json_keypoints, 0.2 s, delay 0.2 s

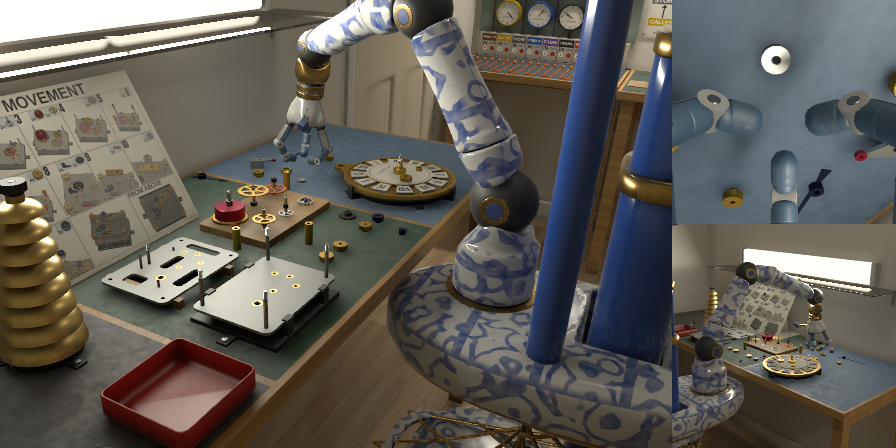R 547 -158 819, 13 -1 -99, 99 -9 13, 30, tips 0 -23 132, 20 11 133, -20 12 133. Base. Camera -139 982 1269, 42 -81 -41, -88 -47 2
{"arm": {"points": [531.3, -157.2, 938.1, 522.4, -156.1, 815.8, 571.8, -160.7, 822.5], "thumb": [0.0, -23.2, 132.1], "index": [19.9, 11.5, 132.5], "middle": [-19.8, 11.8, 132.5]}, "base": [0.0, 0.0, 0.000]}

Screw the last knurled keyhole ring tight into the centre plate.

{"arm": {"points": [571.5, -164.4, 919.7, 569.8, -157.4, 797.4, 616.2, -174.4, 806.0], "thumb": [0.0, -23.3, 132.1], "index": [20.0, 11.5, 132.5], "middle": [-19.2, 11.5, 132.4]}, "base": [0.0, -0.1, 0.000]}
